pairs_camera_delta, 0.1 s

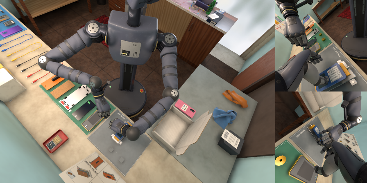R -227 145 882, -39 70 60, 75 62 -23, 31, tips 15 15 124, 15 79 125, 7 44 74, -10 40 66, -21 39 59. L -120 233 899, -14 48 87, 75 62 -22, 59, tips 15 -8 124, 21 -82 126, 3 -82 125, -12 -82 121, -28 -84 110. Base. Camera 958, 13 -48 -87

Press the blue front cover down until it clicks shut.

R: position x=+0 y=+2 z=+0 rotation rx=+0.2 ry=+0.0 rz=+0.0 grip=+1 thumb thumb_x=+0 thumb_y=+0 thumb_z=+0 index index_x=+0 index_y=+0 index_z=+0 middle middle_x=+0 middle_y=+0 middle_z=+0 ring ring_x=+0 ring_y=+0 ring_z=+0 little little_x=+0 little_y=+0 little_z=+0 | L: position x=-2 y=+9 z=+16 rotation rx=+0.6 ry=-0.3 rz=+0.3 grip=-15 thumb thumb_x=+0 thumb_y=-4 thumb_z=+0 index index_x=+0 index_y=+0 index_z=+0 middle middle_x=+0 middle_y=+0 middle_z=+0 ring ring_x=+0 ring_y=+0 ring_z=+0 little little_x=+0 little_y=+0 little_z=+0 | base forward=+0 left=+0 turn_left=+0.0
